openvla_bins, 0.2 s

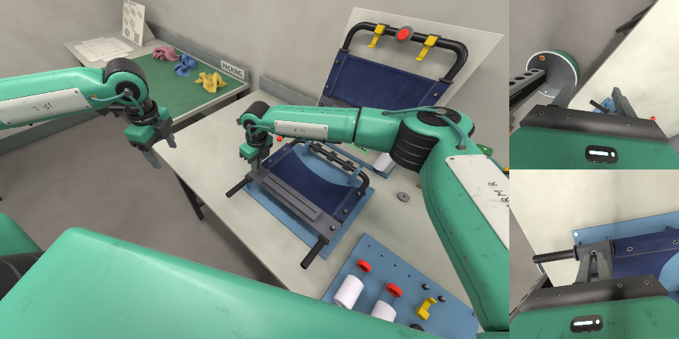R 6 -13 699, 0 63 77, 70 -55 45, 13. L -257 -45 549, 0 63 78, 27 -75 61, 72. Base. Head 15 51. Camera 1448, 0 -63 -78

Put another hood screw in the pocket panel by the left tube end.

127 132 133 128 128 128 0 128 128 128 128 128 128 167 128 128 128 128 128
